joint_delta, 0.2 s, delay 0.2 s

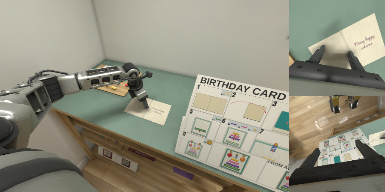R joints 138 47 -99 118 -49 98 -108, 301 -161 1205, 0 0 -100, 0 100 0, 110. L joints 53 53 -63 90 -111 70 -1, 508 280 865, 23 -15 -96, -55 -83 0, 70. Torso joints 445. Base. Head 30 42. Camera 112 41 1325, 64 37 -67, 50 -86 0

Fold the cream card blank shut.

R500498500499500500500500 L456583489639492521566501 B500500500
